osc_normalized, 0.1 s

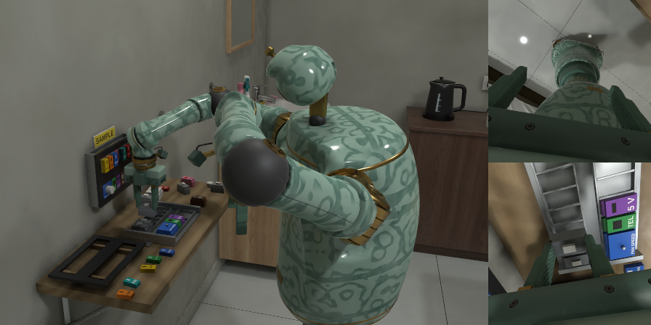R 482 -345 931, 0 0 -100, -91 40 0, 41. L 279 122 1112, 0 0 -100, 0 -100 0, 110. Base. Camera 409 1041 1567, -14 -93 -35, -99 15 2

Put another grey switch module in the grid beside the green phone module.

[0.001, 0.001, -0.052, 0.000, 0.000, 0.000, 0.46, 0.000, 0.000, 0.000, 0.000, 0.000, 0.000, -1.00, 0.000, 0.000, 0.000]
